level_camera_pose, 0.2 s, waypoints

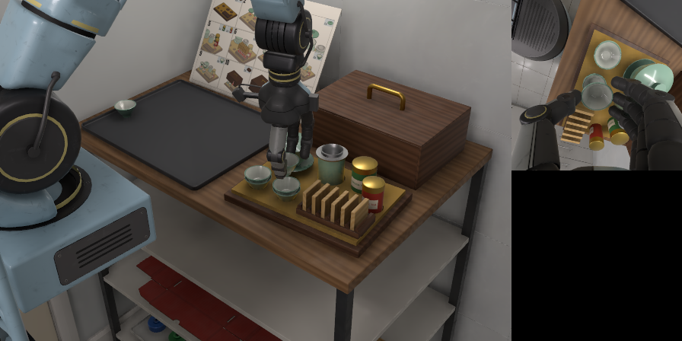R 39 713 1110, 1 100 4, 30 -4 95, 53, tips 0 -38 176, 30 33 177, 0 38 178, -30 35 178. Base. Camera 838, -2 56 83, 100 3 0
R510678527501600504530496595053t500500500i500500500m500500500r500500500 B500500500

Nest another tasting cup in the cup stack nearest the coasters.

R510682527501600504530496595038t500503499m500495499
